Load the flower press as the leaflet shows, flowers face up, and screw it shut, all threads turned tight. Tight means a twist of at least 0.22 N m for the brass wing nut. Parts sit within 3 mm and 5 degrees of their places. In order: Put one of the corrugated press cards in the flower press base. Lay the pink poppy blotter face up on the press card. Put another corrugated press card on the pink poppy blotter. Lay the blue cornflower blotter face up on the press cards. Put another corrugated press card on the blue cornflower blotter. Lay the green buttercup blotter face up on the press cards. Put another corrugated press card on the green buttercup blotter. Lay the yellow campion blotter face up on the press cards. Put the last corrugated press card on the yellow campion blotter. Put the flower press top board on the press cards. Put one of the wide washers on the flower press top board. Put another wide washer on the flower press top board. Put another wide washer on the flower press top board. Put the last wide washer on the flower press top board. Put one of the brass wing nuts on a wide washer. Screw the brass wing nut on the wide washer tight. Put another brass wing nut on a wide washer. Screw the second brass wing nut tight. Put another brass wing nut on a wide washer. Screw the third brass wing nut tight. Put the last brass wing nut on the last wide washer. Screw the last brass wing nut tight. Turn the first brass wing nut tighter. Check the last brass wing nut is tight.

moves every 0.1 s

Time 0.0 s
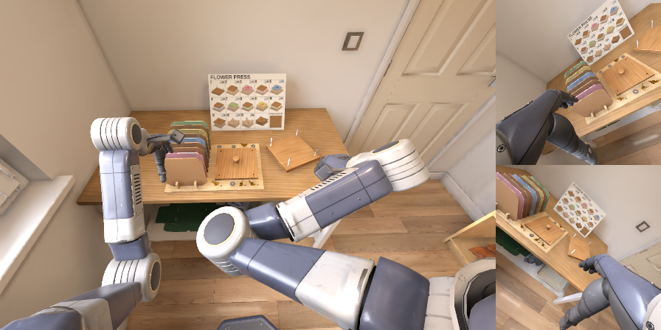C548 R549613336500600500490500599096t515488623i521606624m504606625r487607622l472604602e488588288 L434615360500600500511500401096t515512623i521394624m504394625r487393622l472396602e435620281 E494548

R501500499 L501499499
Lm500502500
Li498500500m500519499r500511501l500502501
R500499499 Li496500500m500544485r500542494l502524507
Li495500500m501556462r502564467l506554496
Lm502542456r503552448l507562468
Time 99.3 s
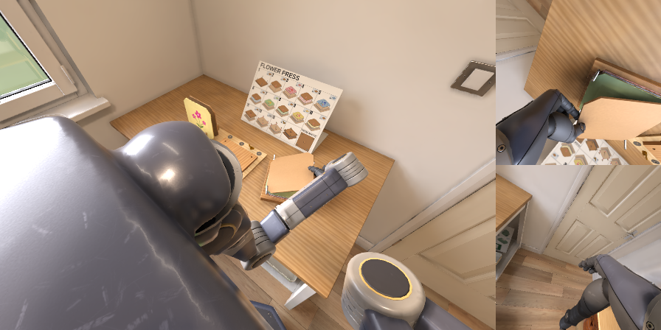C550 R611612229500600500585500552096t515488623i521606624m504606625r487607622l472604602e542587263 L554646368461546580433427509000t514461624i516448626m507455562r490457556l478458551e498629297 E558550

L507519497500500501500
L505518498
L504517498
L503516498
L502514498500500500500
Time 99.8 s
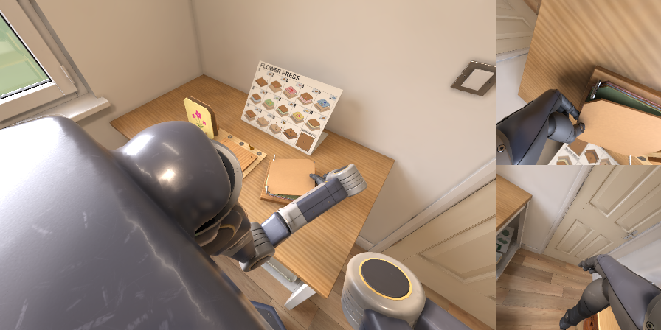C550 R611612229500600500585500552096t515488623i521606624m504606625r487607622l472604602e542587263 L557655367460545580433426508000t513461623i516447626m507455562r490457556l478458551e497630296 E558550

L501508499
Lt507486495i503515494
hold
hold
Lt503493498i500508497
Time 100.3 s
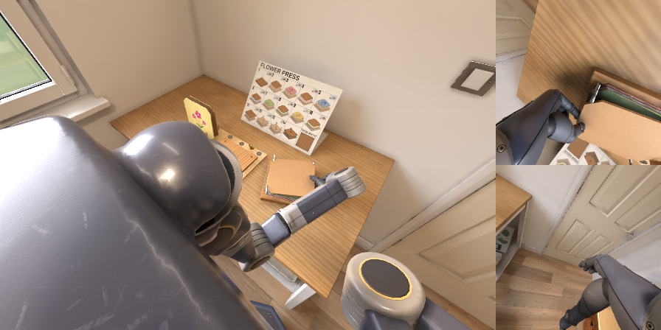C550 R611612229500600500585500552096t515488623i521606624m504606625r487607622l472604602e542587263 L557657367460545580433426508000t514460623i519447626m507455562r490457556l478458551e497630296 E558550

Lt499500500i499500500
Lt499502500i499498500
Lt500503500i499498500
Lt501504500i499497499
Lt501506500i498493499m500501503r500501502l500501501
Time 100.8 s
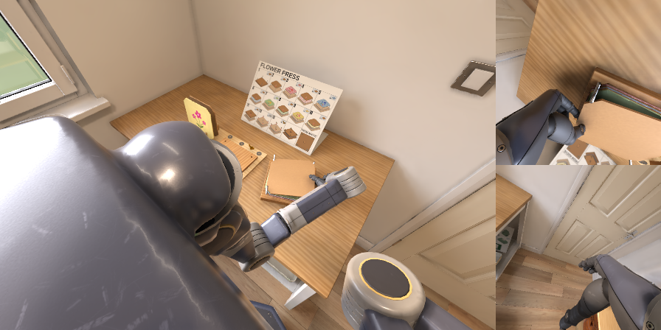C550 R611612229500600500585500552096t515488623i521606624m504606625r487607622l472604602e542587263 L557657367460545580433426508000t513464624i517444626m507455562r490457556l478458551e497630296 E558550

Li499494499m500501507r500502504l500502504
Lt501502501i499496500m500501505r500501503l500501503
L503499498m500502505r500501506l501501505
L510499496m500500505l501501504
L514499495i500501500r500501505l501501504
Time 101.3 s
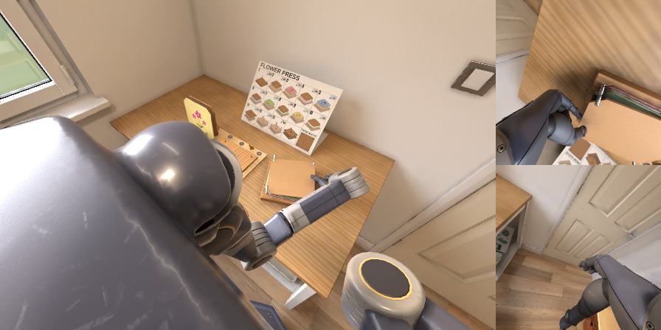C550 R611612229500600500585500552096t515488623i521606624m504606625r487607622l472604602e542587263 L560657366460545580433426509005t514467625i516438625m507457571r490459563l478461558e498629296 E558550

L513499496t501500500m499499504r500500502
L509499497r500500502
L504499498l500500501
hold
hold
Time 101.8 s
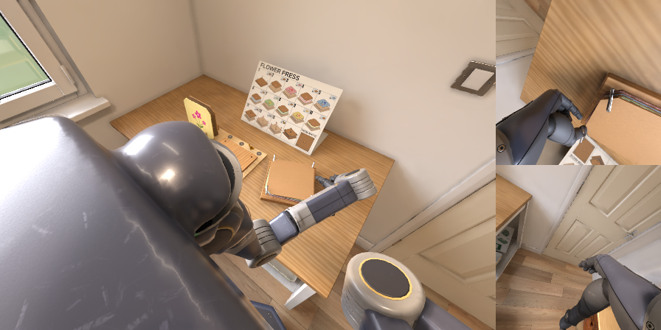C550 R611612229500600500585500552096t515488623i521606624m504606625r487607622l472604602e542587263 L564657365460545580433426508005t515467625i516439625m506457574r490460566l478461560e501628297 E558550

L502486498
L505471498
L504458500501498499500
L497450505501495496500
L480454515502491492500
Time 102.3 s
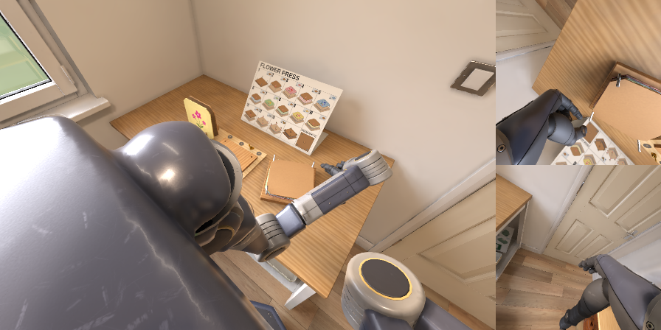C550 R611612229500600500585500552096t515488623i521606624m504606625r487607622l472604602e542587263 L563638367458546578429429504005t515467625i516439625m506457574r490460566l478461560e506626300 E558550

L463463525503487489500
L453471530503487489500
L451476532502488490500
L450480533502488491500
L450482533503489492500
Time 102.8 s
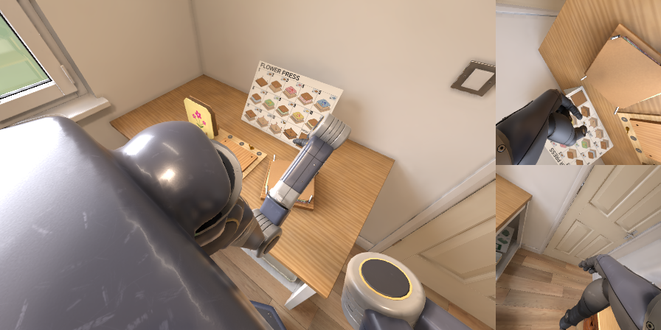C550 R611612229500600500585500552096t515488623i521606624m504606625r487607622l472604602e542587263 L541625382451552570419444485005t515467625i516439625m506457574r490460566l478461560e502627303 E558550

L450484533503490492500
L450485532502491492500
L449486533502491493500
L449488533502491493500e500495515
L449490533502491493500
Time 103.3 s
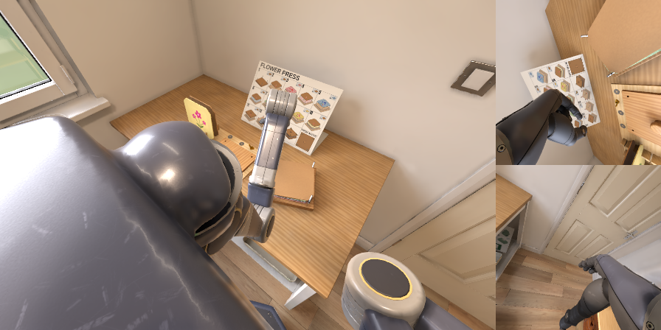C550 R611612229500600500585500552096t515488623i521606624m504606625r487607622l472604602e542587263 L510617403447558562415458467005t515467625i516439625m506457574r490460566l478461560e499625310 E558550

L449491533502491493500
L448492533503491492500
L448493533503491492500
L448494533502491492500
L448495533502491492500
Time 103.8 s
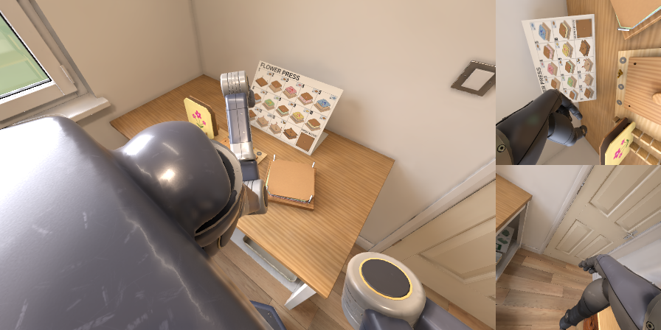C550 R611612229500600500585500552096t515488623i521606624m504606625r487607622l472604602e542587263 L481614422446564554418472451005t515467625i516439625m506457574r490460566l478461560e496619324 E558550

L448497533503490492500
L448499532503490492500
L449502532503489491500
L449505532503488490500
L453508530503488490500e484478522
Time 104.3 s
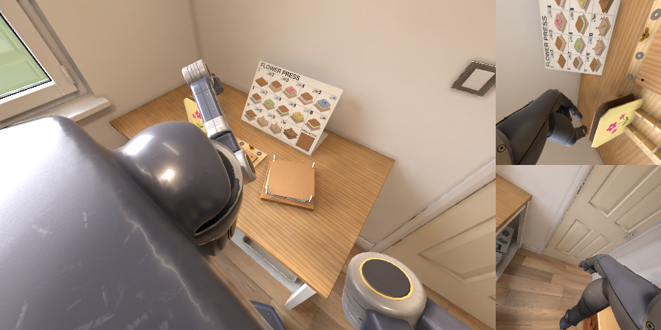C550 R611612229500600500585500552096t515488623i521606624m504606625r487607622l472604602e542587263 L452616441447572546427489433005t515467625i516439625m506457574r490460566l478461560e487608339 E558550

L458511527503488490500
L469512520503489491500
L480511512503492493500
L491506505502496497500
L498501500
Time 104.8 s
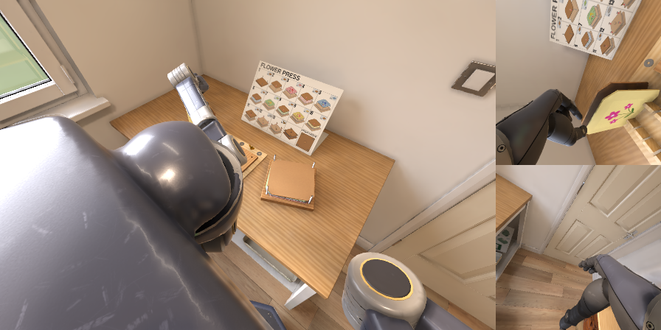C550 R612612229500600500585500552096t515488623i521606624m504606625r487607622l472604602e543587263 L440622449450576541437500423005t515467625i516439625m506457574r490460566l478461560e481601345 E558550

hold
L501499498500500500500
L501500499
L501507500
L501513501500499499500
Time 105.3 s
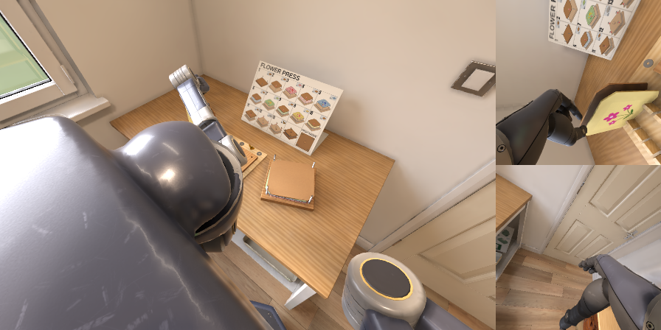C550 R612612229500600500585500552096t515488623i521606624m504606625r487607622l472604602e542587263 L440624450450577540437500422005t515467625i516439625m506457574r490460566l478461560e481602345 E558550

L501514500
L501513499
L500511499
L499510499
L500506498
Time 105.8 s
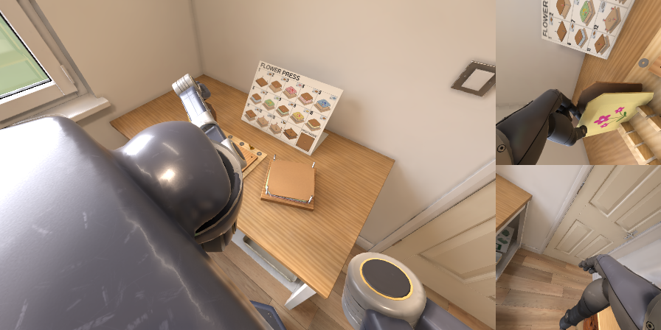C550 R612612229500600500585500552096t515488623i521606624m504606625r487607622l472604602e542587263 L440631450450577540438500422004t515467625i516440625m506457574r490460566l478461560e480604343 E558550

L500502498
hold
hold
Lt500495500i500503501
Li500504501
Lt500494500i500505500
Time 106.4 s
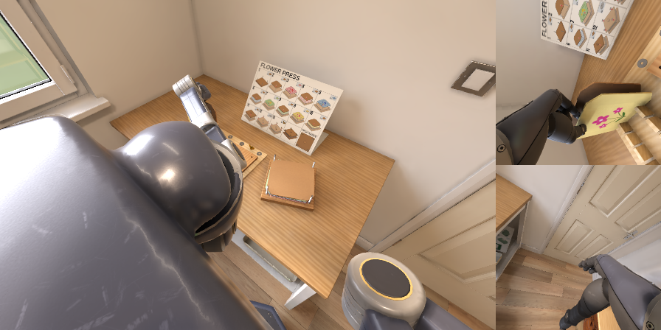C550 R612612229500600500585500552096t515488623i521606624m504606625r487607622l472604602e542587263 L441631450450577540437500422000t515463625i516443626m506457574r490460566l478461560e480604343 E558550

Lt500495500i501507499
Lt500495500
Lt500498499i500503499
Lt500493497i501507497m500500499r500500499l501500499
Lt501488495i502512495m501500497r500500497l501500497
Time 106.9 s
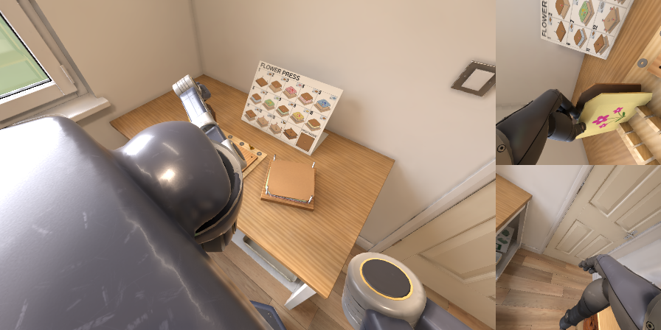C550 R612612229500600500585500552096t515488623i521606624m504606625r487607622l472604602e542587263 L441631450450577540437500422000t515461624i516447625m506457573r490460565l479461559e480604343 E558550

Lt502485494i503514494
L500496499m500500497r500500497
L500485498t501487495m500500497r500500497l501499497
L500472498m500500497
L500460499m500500497r500500497
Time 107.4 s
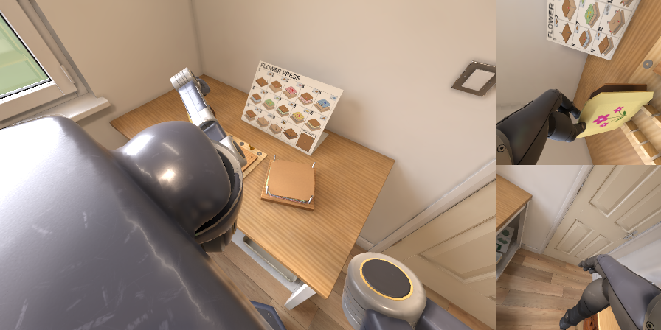C550 R612612229500600500585500552096t515488623i521606624m504606625r487607622l472604602e542587263 L441623450450577540437500422000t516460624i518447625m506457568r490460561l479460555e481602344 E558550

L500451499m500500497r500499497l500500498
L501445497500501501500e502478514
L504443495499502503500t502487495m500500497r500499497l500500498e504476514
L521456484497508509500
L539473471494514516500
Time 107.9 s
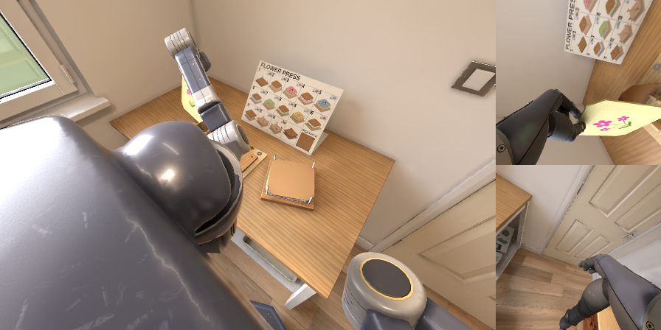C550 R612612229500600500585500552096t515488623i521606624m504606625r487607622l472604602e543587263 L447597445446573543431491428000t515460624i518447625m506457564r490459557l479460552e483593350 E558550

L549487464494515518500m500499498r500499499l500499499
L551495463495514516500
L550501463495513514500
L550504463495511513500
L550507463495510513500
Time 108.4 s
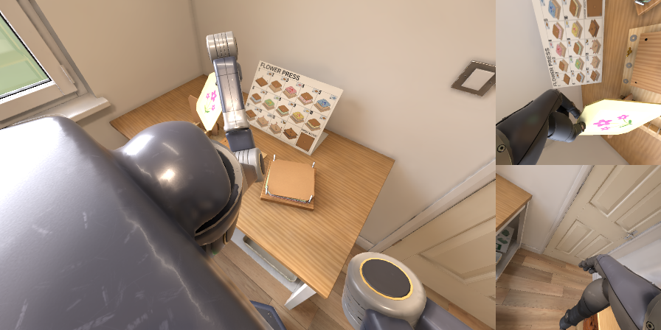C550 R611612229500600500585500552096t515488623i521606624m504606625r487607622l472604602e542587263 L474595426438560551422464448000t515460624i518447625m506456563r490458556l478459551e494606339 E558550

L550509463495510512500e519518476
L550510463495510511500
L550511463496510511500t503487495m500499500r499499499l500499499
L549513463496509511500
L549514463496509511500
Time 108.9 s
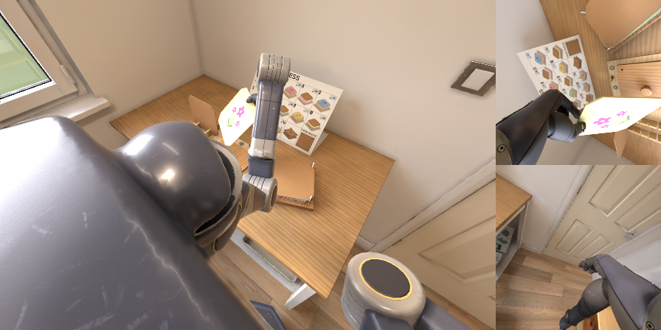C550 R611612229500600500585500552096t515488623i521606624m504606625r487607622l472604602e542587263 L502601407437550559424444466000t516460624i518447625m506455563r490457556l478458551e502615326 E558550

L548514464496509510500
L548516464496509510500
L547517464496509511500
L547518465496509511500
L547519465496510511500
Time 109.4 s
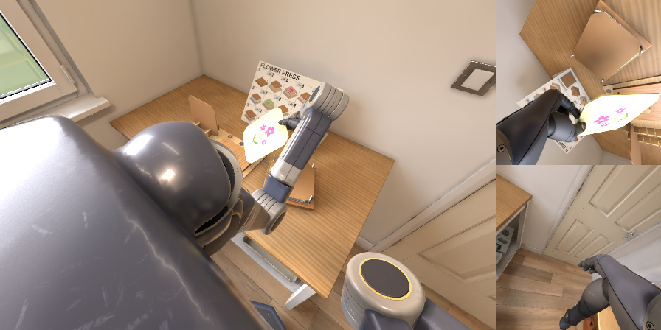C550 R611612229500600500585500552096t515488623i521606624m504606625r487607622l472604602e542587263 L528610388438542567433427483000t516460624i518447625m506455563r489457556l478458551e506620315 E558550

L546522465496510512500
L544524466496511512500
L543526467495511513500
L539527470495512514500
L533527475495512513500
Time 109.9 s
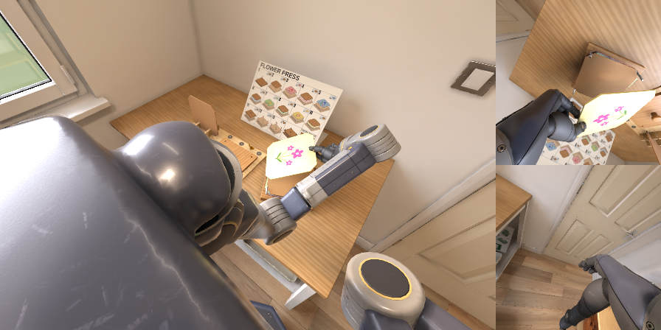C550 R611612229500600500585500552096t515488623i521606624m504606625r487607622l472604602e542587263 L552625370444532577453412503000t517460624i518447625m506455563r489457556l478458551e510621308 E558550

L524523481496510510500
L515517487497507508500
L507509493498504504500
hold
hold
